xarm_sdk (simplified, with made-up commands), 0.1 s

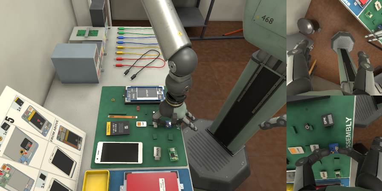R 436 -78 9, -1 0 -100, -82 57 1, 17, tips 0 -18 129, 23 99 132, 0 16 131, -23 99 132. L 367 223 255, 0 0 -100, 0 -100 0, 126, tips 0 76 145, 23 -74 147, 0 -74 147, -23 -74 147. Base. Camera 744 167 625, -38 -52 -76, -82 56 3
right.set_servo_cartesian([435.7, -78.0, 9.1, 179.5, -0.2, -124.5])
right.set_gripper_position(114)
right.move_thumb(0.0, -18.4, 129.0)
right.move_index(23.0, 99.4, 132.2)
right.move_middle(0.0, 16.1, 130.6)
right.move_ring(-23.0, 99.4, 132.1)
left.set_servo_cartesian([366.7, 223.1, 254.5, 180.0, 0.1, 0.1])
left.set_gripper_position(850)
left.move_thumb(0.0, 75.7, 144.9)
left.move_index(23.0, -74.0, 146.6)
left.move_middle(0.0, -74.0, 146.6)
left.move_ring(-23.0, -74.0, 146.6)
base.move(0.0, 0.0, 0.0)

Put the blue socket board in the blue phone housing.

right.set_servo_cartesian([435.1, -79.6, 24.4, 179.5, -0.2, -124.5])
right.set_gripper_position(87)
right.move_thumb(0.0, -16.9, 128.2)
right.move_index(23.0, 98.6, 133.0)
right.move_middle(0.0, 14.4, 129.3)
right.move_ring(-23.0, 98.6, 133.0)
left.set_servo_cartesian([366.9, 223.3, 254.4, 180.0, 0.2, 0.1])
